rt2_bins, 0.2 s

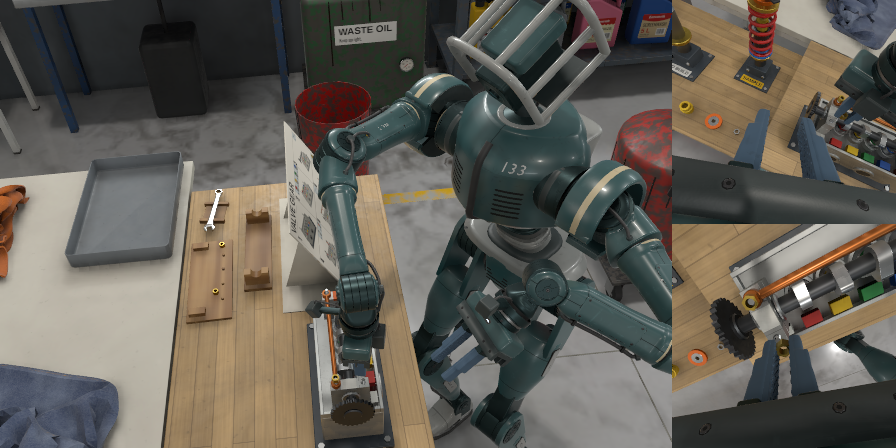R 512 69 203, -1 -1 -100, -74 -68 1, 12. L 464 228 333, 72 -26 -64, -34 -94 0, 29. Base. Camera 968 645 1257, -43 -59 -68, -78 63 -5

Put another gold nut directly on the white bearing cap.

0 128 134 127 128 128 126 255 128 128 128 128 128 128 187 128 128 128
